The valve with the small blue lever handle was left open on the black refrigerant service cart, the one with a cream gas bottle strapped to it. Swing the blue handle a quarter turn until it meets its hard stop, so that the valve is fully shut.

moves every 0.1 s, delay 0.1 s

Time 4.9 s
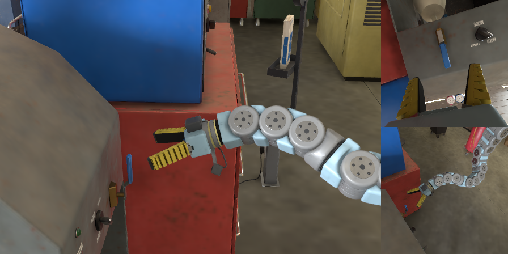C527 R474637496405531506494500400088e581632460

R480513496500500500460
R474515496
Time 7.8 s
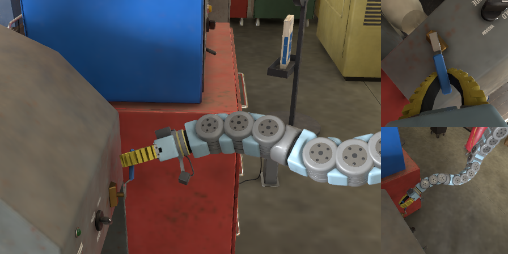C527 R456649505404526491495451413007e569636484

R506516520482500501500
R506517519482500501500
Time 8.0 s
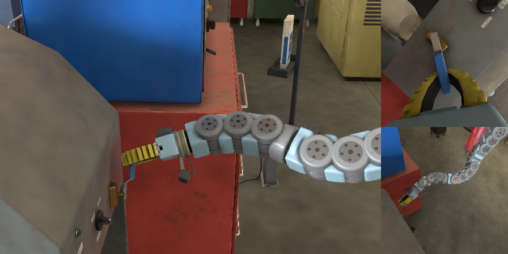C527 R457650507404525488495441419007e569636486

R506518517482499500500
R506519515483499500500
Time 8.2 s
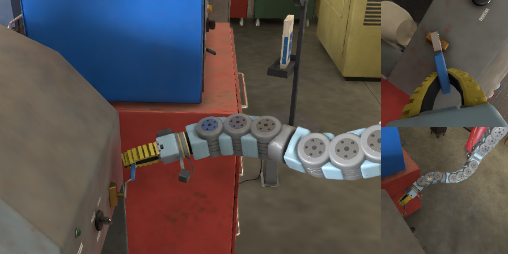C527 R457653510404521484496427431007e569638493

R506520514483500501500
R507521513482500500500
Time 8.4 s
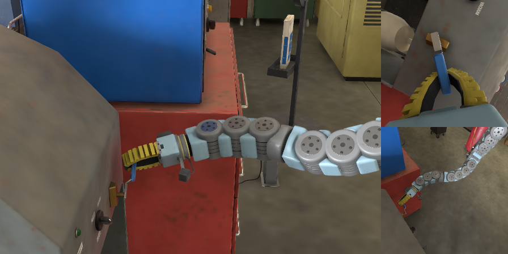C527 R456656512403517481497419442006e570640498

R507521511482499500500
R506521509482499501500
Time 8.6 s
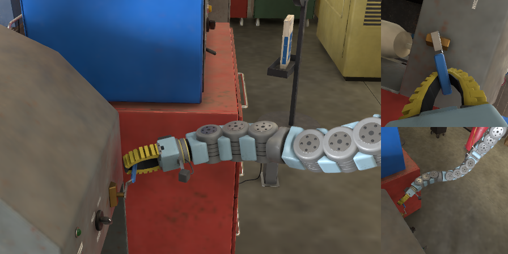C527 R456658513403514479497411455006e570641503

R507522507482500500500
R508523506483500500500
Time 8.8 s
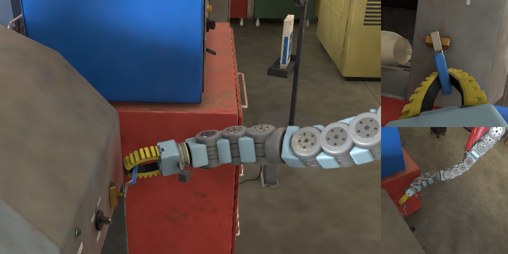C527 R456660514403510477499407464006e570641506

R508523504483500500500
R508523503485500500500
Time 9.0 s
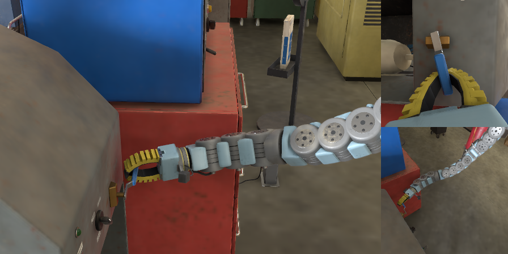C527 R456664515403505476500402481006e571643513

R508522502488500500500
R509520500491500500500
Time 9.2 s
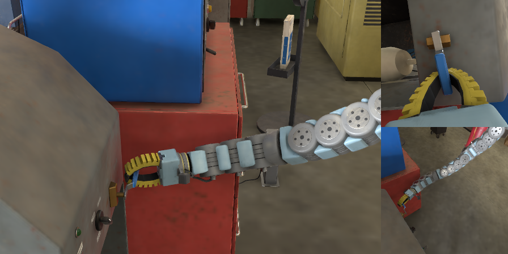C527 R456666515403503475500401490006e571643515

R509519500494500500500
R511520501497500499500
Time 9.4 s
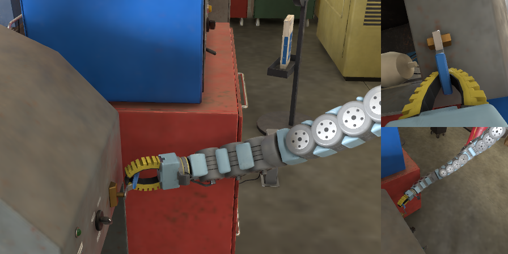C527 R456668515403500475501400499007e570645518

R513520501499500499500
hold
